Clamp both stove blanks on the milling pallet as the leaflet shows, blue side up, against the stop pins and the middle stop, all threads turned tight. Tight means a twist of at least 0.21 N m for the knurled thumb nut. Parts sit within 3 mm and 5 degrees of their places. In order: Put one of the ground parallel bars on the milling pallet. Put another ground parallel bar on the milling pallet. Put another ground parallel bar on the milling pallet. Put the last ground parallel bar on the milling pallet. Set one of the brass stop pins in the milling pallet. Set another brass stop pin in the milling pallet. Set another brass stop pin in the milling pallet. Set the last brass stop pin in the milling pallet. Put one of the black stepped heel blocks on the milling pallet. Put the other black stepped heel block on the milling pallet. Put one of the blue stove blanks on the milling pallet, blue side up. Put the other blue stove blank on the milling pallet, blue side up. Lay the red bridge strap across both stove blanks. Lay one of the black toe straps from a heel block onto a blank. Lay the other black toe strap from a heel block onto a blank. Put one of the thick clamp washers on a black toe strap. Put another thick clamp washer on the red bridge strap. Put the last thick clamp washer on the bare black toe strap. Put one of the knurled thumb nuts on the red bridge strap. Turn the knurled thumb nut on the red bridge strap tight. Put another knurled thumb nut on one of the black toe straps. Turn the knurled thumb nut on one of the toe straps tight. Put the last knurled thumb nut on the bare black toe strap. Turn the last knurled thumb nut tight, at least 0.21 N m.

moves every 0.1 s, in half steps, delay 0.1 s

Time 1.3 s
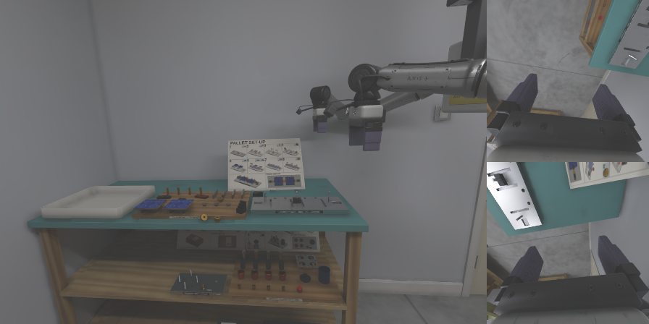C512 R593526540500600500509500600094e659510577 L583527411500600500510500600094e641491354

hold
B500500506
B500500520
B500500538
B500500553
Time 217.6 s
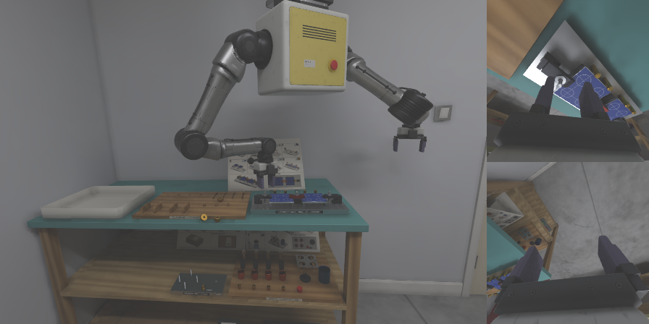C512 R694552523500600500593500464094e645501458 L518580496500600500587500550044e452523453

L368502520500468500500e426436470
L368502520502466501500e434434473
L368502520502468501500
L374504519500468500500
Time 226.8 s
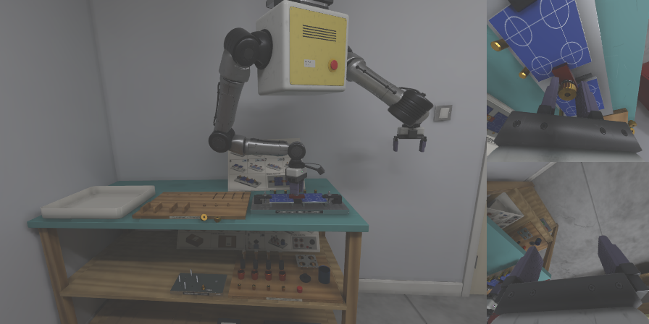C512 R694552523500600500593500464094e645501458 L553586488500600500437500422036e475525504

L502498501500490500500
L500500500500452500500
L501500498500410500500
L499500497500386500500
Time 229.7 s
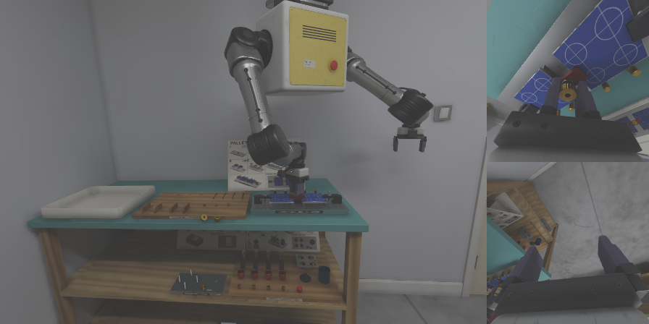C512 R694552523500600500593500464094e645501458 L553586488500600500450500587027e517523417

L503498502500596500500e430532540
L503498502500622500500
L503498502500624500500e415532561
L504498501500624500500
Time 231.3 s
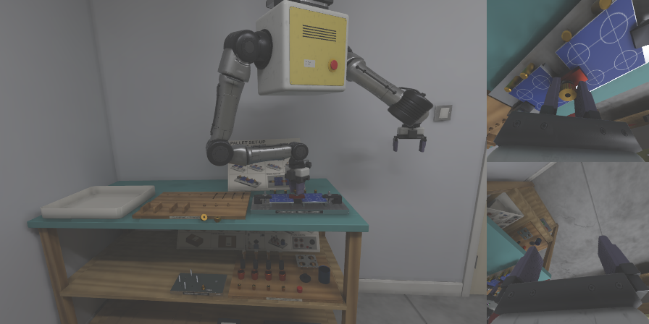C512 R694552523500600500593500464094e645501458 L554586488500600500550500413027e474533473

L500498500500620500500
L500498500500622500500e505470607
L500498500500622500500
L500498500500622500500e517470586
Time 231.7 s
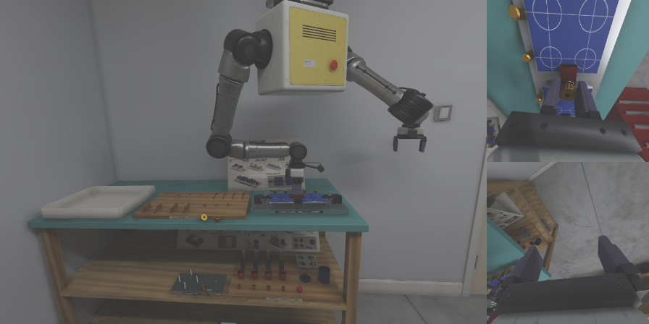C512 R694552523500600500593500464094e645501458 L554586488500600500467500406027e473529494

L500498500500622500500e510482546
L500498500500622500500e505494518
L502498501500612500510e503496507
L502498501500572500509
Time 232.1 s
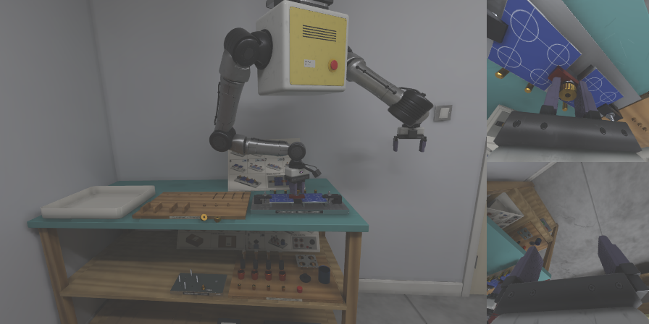C512 R694552523500600500593500464094e645501458 L554586488500600500406500465027e475524506

L502498501500530500500
hold
hold
hold
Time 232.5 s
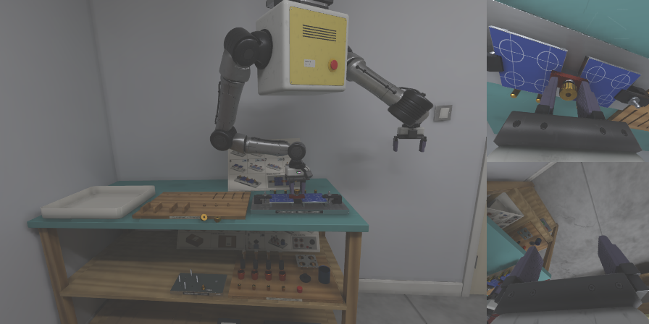C512 R694552523500600500593500464094e645501458 L554586488500600500400500497036e476524507

L500500500500492500500e493510481
L500500500500454500500e481530424
L498500499500412500500
L498502496500388500500
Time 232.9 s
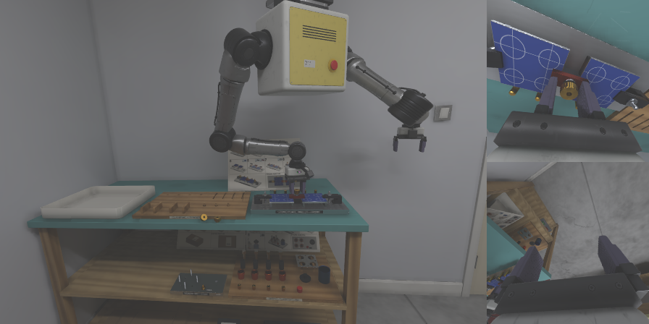C512 R694552523500600500593500464094e645501458 L554586489500600500401500485036e475526501

L501502503502384501500
L500500500500382500500
L500500500500382500500
L500500500502384501500
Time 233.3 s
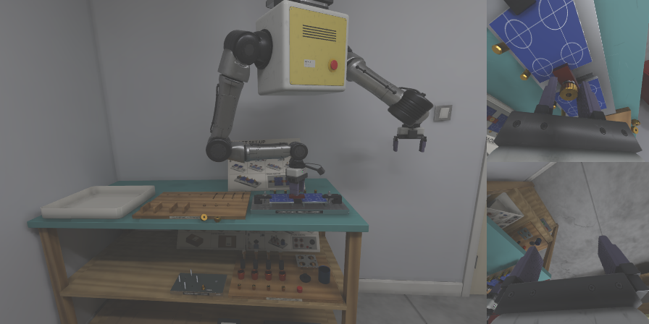C512 R694552523500600500593500464094e645501458 L554586488500600499443500418036e473532480

L500500500502384501500
L501500498502384501500
L500500500500384500500
L500500500500384500500e537500419
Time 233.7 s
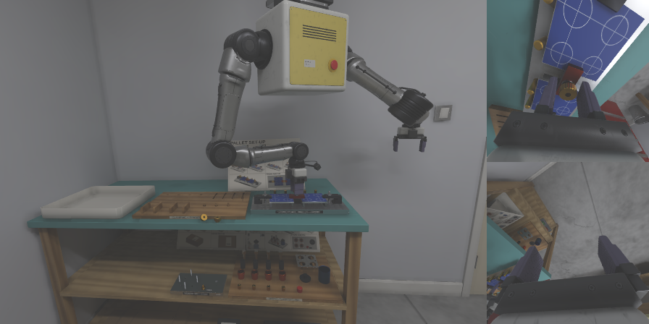C512 R694552523500600500593500464094e645501458 L554586488500600500522500402036e477535460

L500500500502384501500
L500500500502384501500
L503500499500384500500
L500500500500384500500e557486430
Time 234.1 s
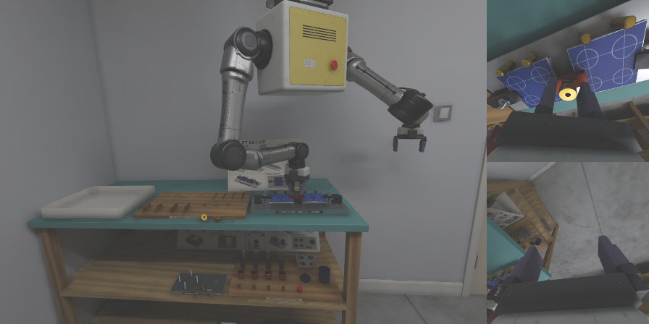C512 R694552523500600500593500464094e645501458 L554586488500600500587500450036e486534443

L500500500502384501500
L500498500502384501500
L503498499502384501500e572476440
L502500501502384501500
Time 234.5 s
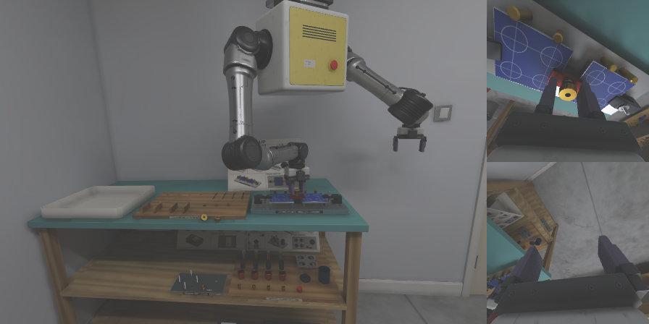C512 R694552523500600500593500464094e645501458 L554586488500600500595500530036e499531428

L502500501502384501500
L501500498500384500500e585464456
L500498500500384500500
L499500502502384501500e584460472
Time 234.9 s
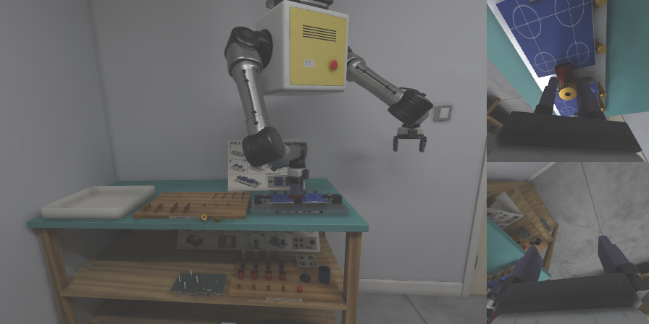C512 R694552522500600500593500464094e645501458 L554586488500600500542500591036e516524418

L503500499502390501464e576462481
L502500501500416500500
L499498502500446500500
L499498502502472501500
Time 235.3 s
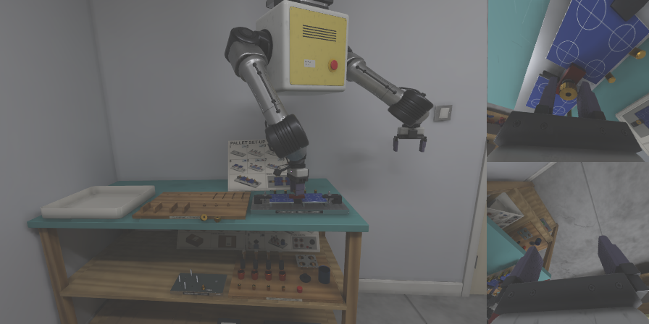C512 R694552523500600500593500464094e645501458 L554586488500600500469500595036e531517413

hold
hold
hold
hold
hold
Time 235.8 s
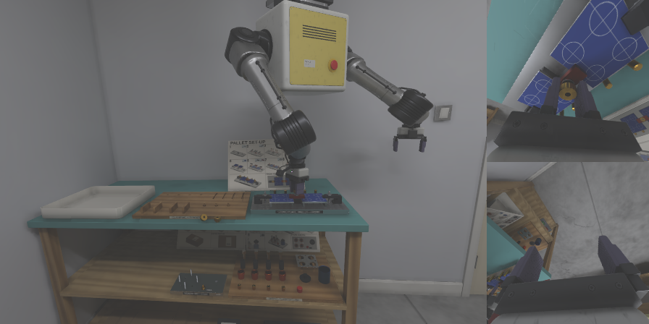C512 R694552523500600500593500464094e645501458 L554586488500600500458500591027e534515413

hold
L502500501500548500500e455524506
L502500501500594500500
L502500501501618498500e398550526
L502500501500620500500
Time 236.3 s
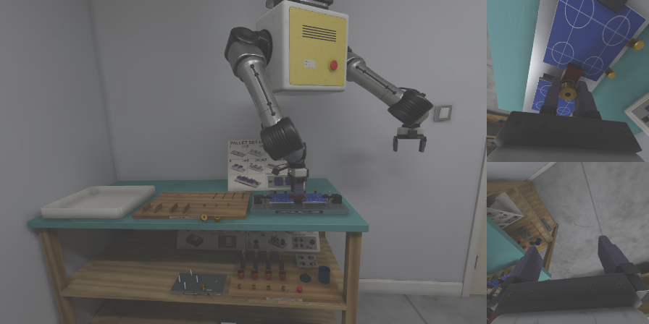C512 R694552523500600500593500464094e645501458 L554586488500600500498500600027e526519414

L502500501500620500500e404542542
L502500501500620500500
L502500501498620499500
L502500501498620499500e420530562
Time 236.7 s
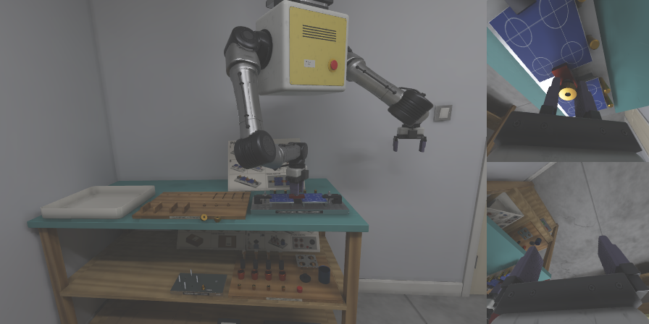C512 R694552523500600500593500464094e645501458 L554586488500600500573500568027e508527422

L502500501500620500500
L502500501501620498500
L502500501501620498500e434518574
L502500501500620500500
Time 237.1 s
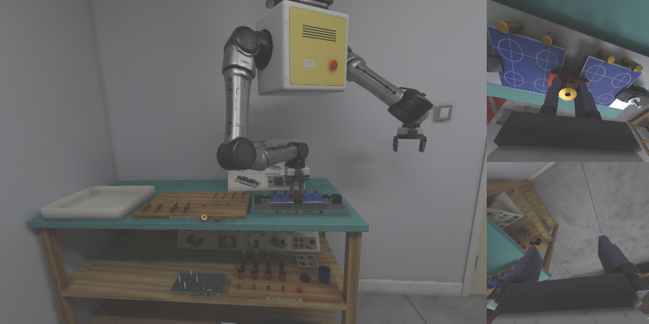C512 R694552523500600500593500464094e645501458 L554586488500600500600500491027e493533434

L502500501500620500500
L502500501500620500500e449506586
L502500501500622500500
L502500501501620498500
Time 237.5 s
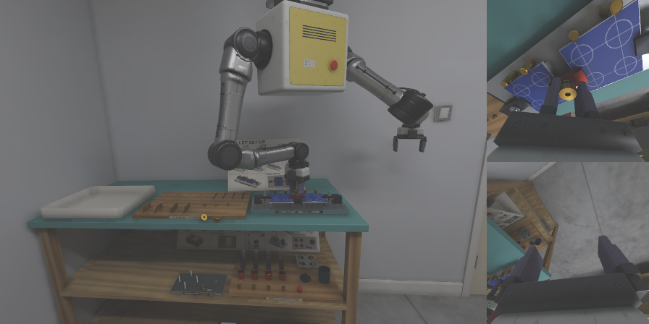C512 R694552523500600500593500464094e645501458 L554586488500600500559500419027e481535451

L502500501501620498500
L502500501500620500500
L502500501500620500500e480486602
L502500501500618500500
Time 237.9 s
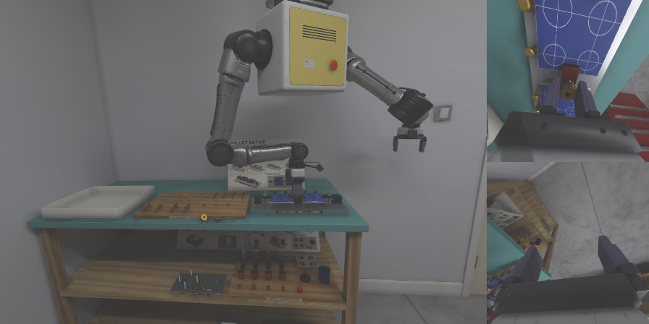C512 R694552523500600500593500464094e645501458 L554586488500600500479500402027e474534469

L502500501500620500500
L502500501500620500500
L503500499500620500500
L502500501500620500500
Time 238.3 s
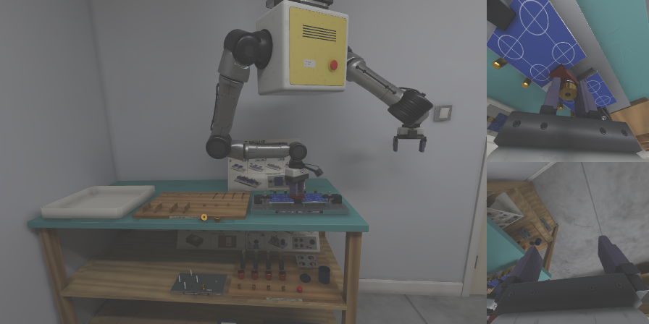C512 R694552523500600500593500464094e645501458 L554586488500600500413500451027e473530489

L502500501500620500500e511478563
L500500500500618500510e504492522
L500500500500618500509e498502499
L500500500500612500500e500500500
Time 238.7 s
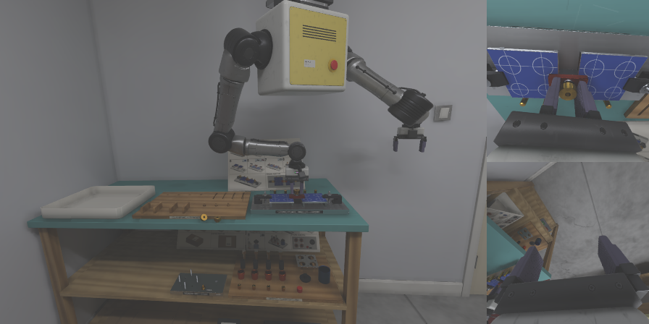C512 R694552523500600500593500464094e645501458 L554586488500600500405500532027e475526503

L502500501500572500500e500500500
L502502501500530500500
hold
hold
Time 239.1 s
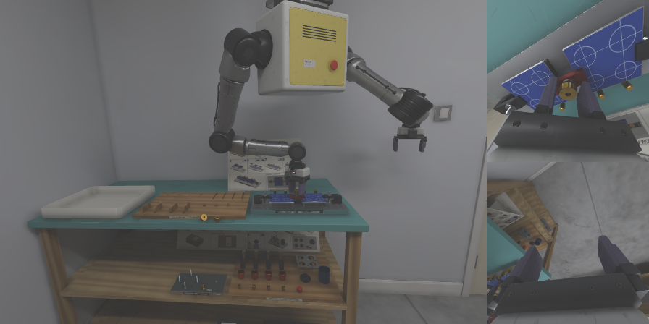C512 R694552523500600500593500464094e645501458 L554587488500600500428500569036e475526503

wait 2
L500498500498450499500
L498498499498402499500
L498498496498378499500
L500500500500378500500
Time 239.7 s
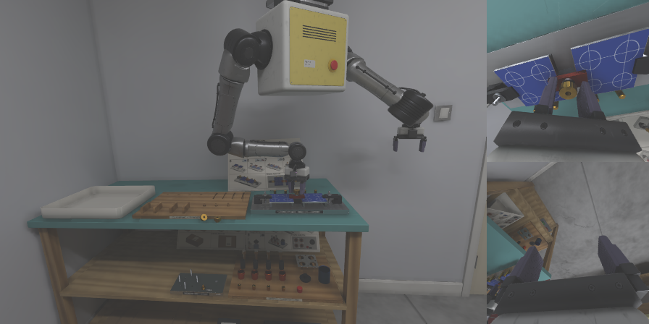C512 R694552523500600500593500464094e645501458 L554586488500600499409501542036e473528495

L500500500502380501500
L499500497501380503500
L500500500500380500500
L500502500500380500500
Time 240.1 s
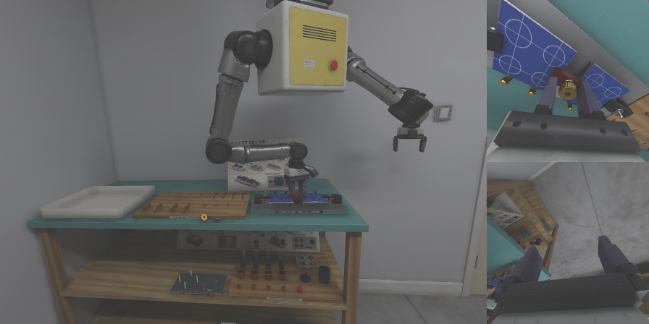C512 R694552523500600500593500464094e645501458 L554586488500600499409500458036e473533474

L500502500500378500500
L501500498499380502500
L500500500499380502500
L500500500501380503500
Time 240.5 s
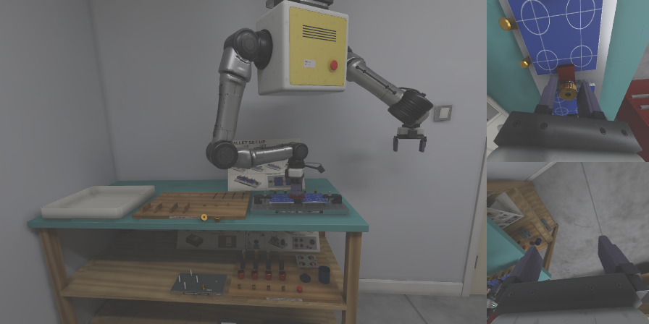C512 R694552523500600500593500464094e645501458 L554586488501600499472500404036e479535455

L500500500502380501500
L502500501500380500500
L500500500500380500500
L502498501500380500500
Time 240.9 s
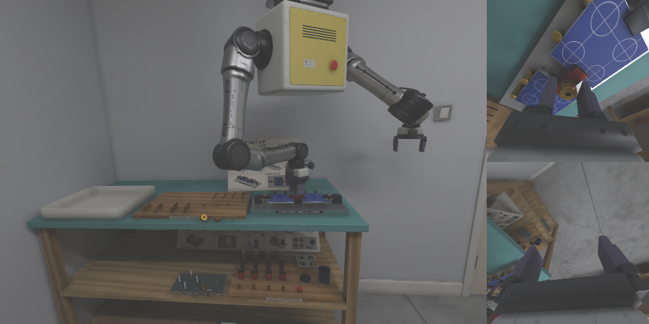C512 R694552523500600500593500464094e645501458 L553586488501600499554499416036e490533437

L503498499502380501500
L502500501499380502500
L500500500499380502500
L500498500500380500500e584464453
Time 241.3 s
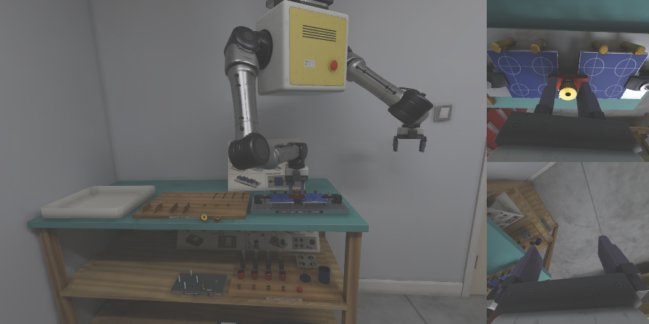C512 R694552523500600500593500464094e645501458 L554586488501600499599499486036e505528423

L500498500502380501500
L502500501501380503500
L502500501499380502500e599452478
L502500501500378500500
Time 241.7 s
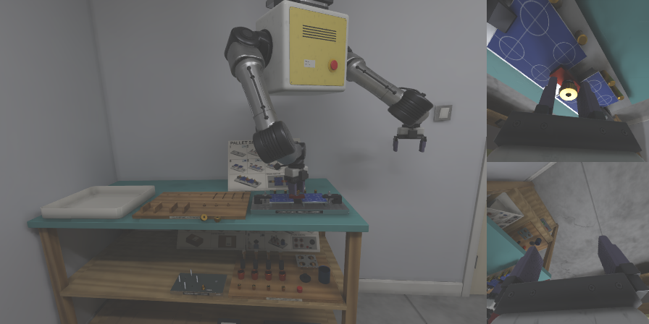C512 R694552523500600500593500464094e645501458 L553586488501600500576500565036e524520415

L499498502502380501500
L502498501499380502500e593448502
L503498499499380502500e554470505
L499500502500380500500e522488503
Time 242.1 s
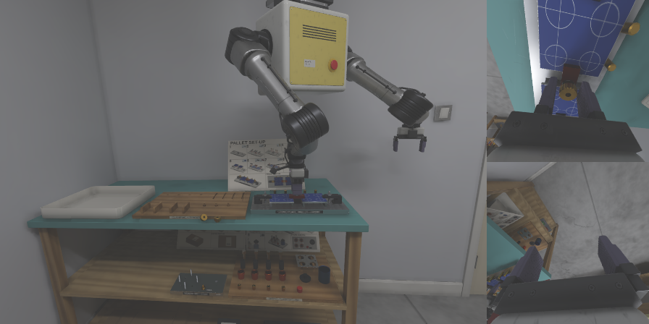C512 R695552523500600500593500464094e645501458 L554586488501600499500501600036e544509413

L499500502502380501500e509494501
L502500501500378500500e502498501
L503500499499380502500e500500500
L498500499499386502464e500502500
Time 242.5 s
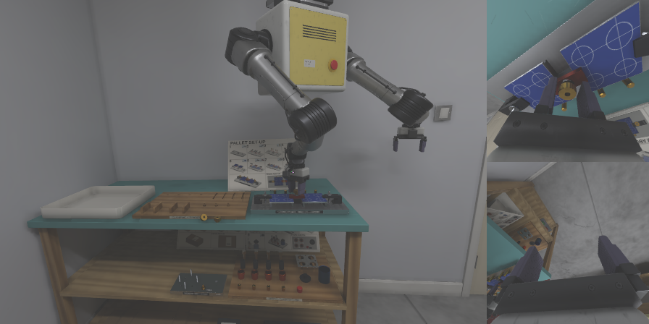C512 R695552523500600500593500464094e645501458 L554586488501600500424501565036e547507413

L500500500500422500500e504498501
L500500500500464500500
hold
hold
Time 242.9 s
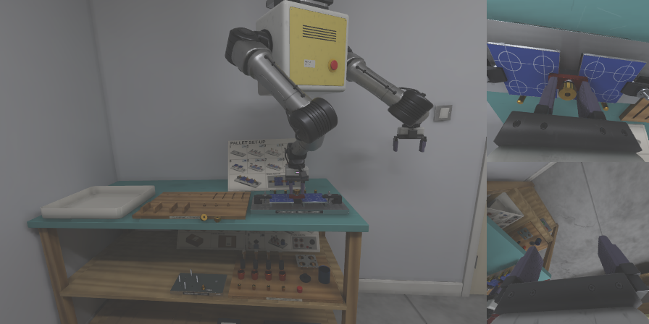C512 R694552523500600500593500464094e645501458 L554586488500600500401500515036e548507413

hold
hold
hold
L501500503500550500500e456526494
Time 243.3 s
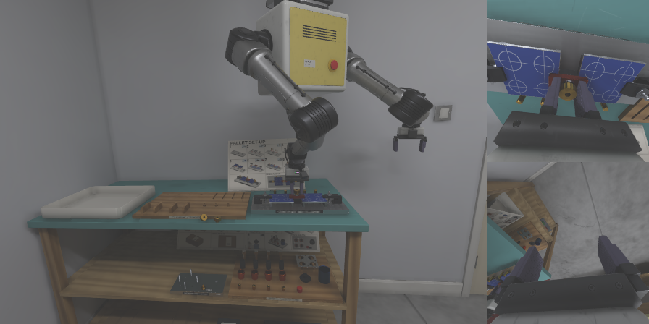C512 R694552523500600500593500464094e645501458 L554586488500600500401500514027e548507414

L501500503502600501500
L501500503503626499500e390562498
L501500503501628498500
L501500503500628500500e389556522
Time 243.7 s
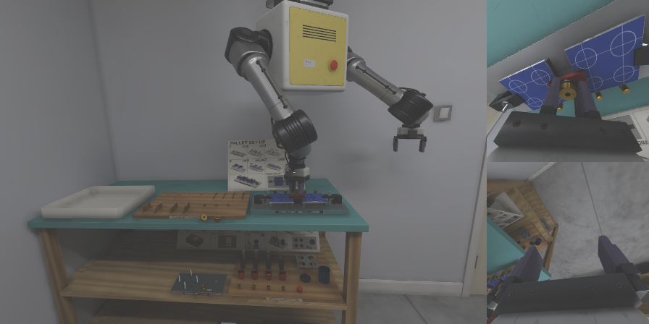C512 R694552523500600500593500464094e645501458 L554586488500600500430500572027e535514413

L501500503500628500500
L501500503500628500500e396546541
L501500503501628498500
L501500503501628498500e406538555
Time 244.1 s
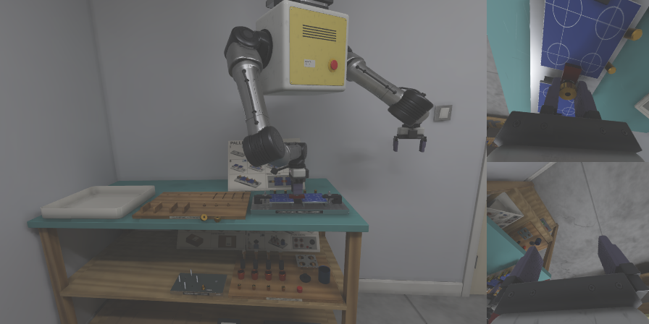C512 R694552522500600500593500464094e645501458 L554586488500600500513500599026e514525419

L501500503501628498500
L501500503500628500500e417528570
L501502503503628499500
L501502503501628498500
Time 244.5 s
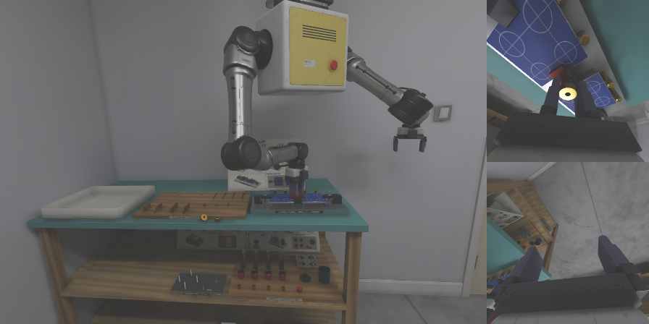C512 R694552522500600500593500464094e645501458 L554586488500600500585500552026e496532431

L501502503500628500500e434516584
L502502501500628500500
L502502501501628498500
L502502501501630498500e451502595
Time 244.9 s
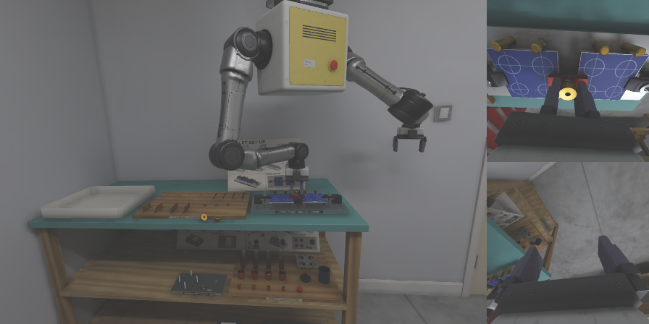C512 R694552523500600500593500464094e645501458 L554586488500600500594500467026e483535447

L502502501501630498500
L502502501500628500500
L502502501500626500500e473488605
L502502501501628498500
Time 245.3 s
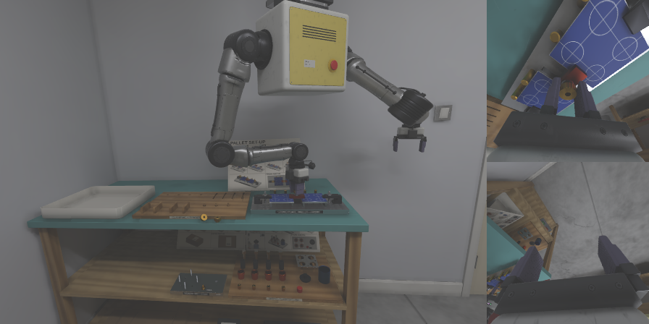C512 R694552523500600500593500464094e645501458 L554586488500600500532500405026e475534466

L502502501501628498500
L502502501501630498500
L502502501500628500500
L502502501500628500500e514464615
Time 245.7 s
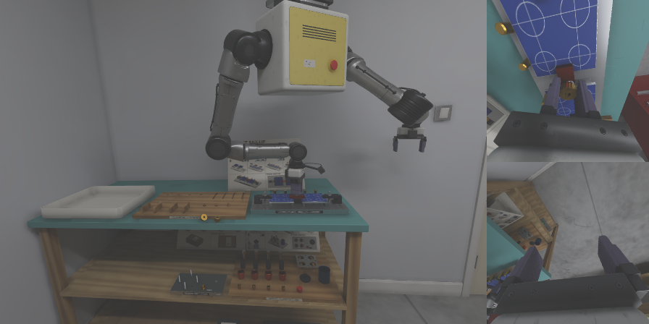C512 R694552523500600500593500464094e645501458 L554587488500600500446500416026e472531487

L500502500500628500500
L500502500501626498500
L500502500501618498510e525468570
L500502500500580500500
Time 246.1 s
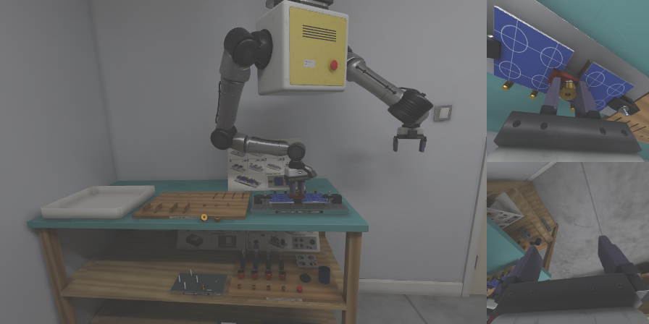C512 R694552523500600500593500464094e645501458 L554587488500600500401500488026e477523509

L500502500500536500500e505496511
hold
L500500500500496500500
L503498499501458498500e473534422
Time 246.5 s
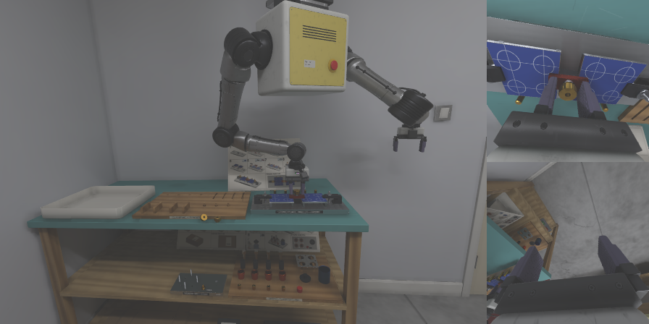C512 R694552523500600500593500464094e645501458 L554587488500600500401500513036e478521514

L502498501500414500500e459556364
L496502492499390502500
L497502501502384501500
L501500503502382501500
